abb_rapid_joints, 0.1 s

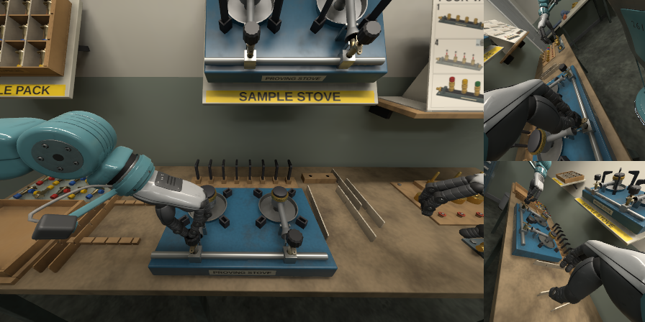R joints 111 106 -79 118 128 -64 -39, 406 -386 183, 18 20 -96, 64 72 27, 45, tips 15 17 124, 22 76 125, 4 77 125. L joints 132 53 -102 130 109 -51 -1, 404 99 153, 1 0 -100, -25 97 0, 0, tips 14 -35 124, 21 -48 125, 4 -52 124. Torso joints 184. Base. Head 0 33. Camera 211 0 437, 84 0 -54, 0 -100 0
T_ROB_R: MoveAbsJ [110.8,106.2,-78.5,117.8,127.8,-63.8,-38.6], vmax, fine, tool0;
T_ROB_R: g_MoveTo 45.2;
T_ROB_R: Set_thumb [15.1,16.5,124.3];
T_ROB_R: Set_index [21.6,76.4,125.2];
T_ROB_R: Set_middle [4.3,77.0,125.0];
T_ROB_L: MoveAbsJ [131.6,53.2,-102.0,129.6,109.4,-50.7,-1.3], vmax, fine, tool0;
T_ROB_L: g_MoveTo 0.1;
T_ROB_L: Set_thumb [14.3,-35.2,124.5];
T_ROB_L: Set_index [20.9,-48.1,124.7];
T_ROB_L: Set_middle [4.2,-52.4,124.1];
Set_torso [184.1];
Set_base [0.0,0.0,0.0];
Set_head [0.0,32.7];

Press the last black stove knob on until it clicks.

T_ROB_R: MoveAbsJ [110.9,106.2,-78.3,117.7,127.8,-64.0,-38.5], vmax, fine, tool0;
T_ROB_R: g_MoveTo 45.4;
T_ROB_R: Set_thumb [15.3,15.8,124.3];
T_ROB_R: Set_index [21.5,76.1,125.1];
T_ROB_R: Set_middle [3.8,77.6,125.5];
T_ROB_L: MoveAbsJ [131.7,53.4,-101.3,129.4,110.3,-51.5,-1.8], vmax, fine, tool0;
T_ROB_L: g_MoveTo 0.0;
T_ROB_L: Set_thumb [16.1,-44.0,122.1];
T_ROB_L: Set_index [20.5,-45.1,123.5];
T_ROB_L: Set_middle [4.2,-52.7,124.2];
Set_base [0.0,-0.1,0.0];
Set_head [-0.1,32.8];
